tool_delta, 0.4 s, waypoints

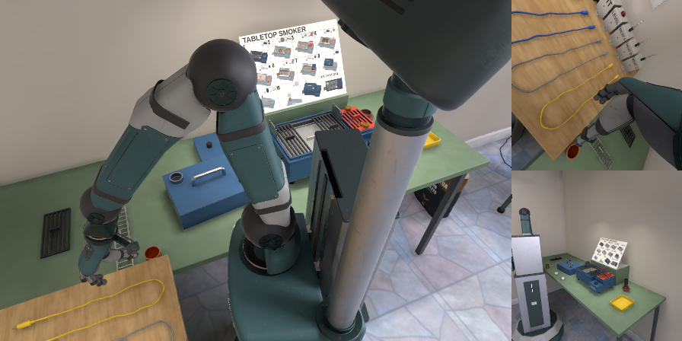R -354 714 425, 18 92 34, -80 34 -49, 78, tips 15 1 126, 23 92 126, 6 95 125. Base. Camera 960, -2 69 72, 100 3 0

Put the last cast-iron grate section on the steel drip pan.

R455524521495513530472t500513498i500484500m500481500 B500500500
